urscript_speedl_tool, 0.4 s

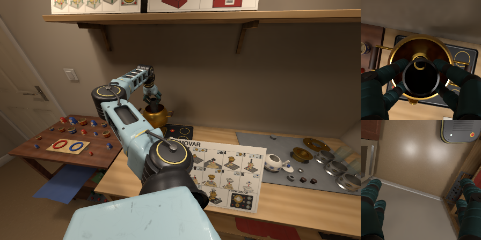R 372 251 -498, 0 100 0, -21 0 98, 112, tips 19 -66 131, 19 66 131, -19 66 131, -19 -66 131. L -178 367 721, 0 94 35, 100 -1 2, 34, tips 19 25 130, 19 -25 130, -19 -25 131, -19 25 130. Base. Head 78 36. Camera 1457, 0 59 81, 100 0 0

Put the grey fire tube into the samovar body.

speedl(in_tool([0.000, 0.000, 0.000, 0.00, 0.00, 0.00]), a=5) # right
rq_move(0) # right
set_thumb([0.000, 0.000, 0.000]) # right
set_index([0.000, 0.000, 0.000]) # right
set_middle([0.000, 0.000, 0.000]) # right
set_ring([0.000, 0.000, 0.000]) # right
speedl(in_tool([-0.006, -0.001, 0.025, 0.00, -0.08, 0.00]), a=5) # left
rq_move(210) # left
set_thumb([0.000, 0.000, 0.000]) # left
set_index([0.000, 0.000, 0.000]) # left
set_middle([0.000, 0.000, 0.000]) # left
set_ring([0.000, 0.000, 0.000]) # left
set_base([0.000, 0.000, 0.000])
set_head([0.00, 0.00])
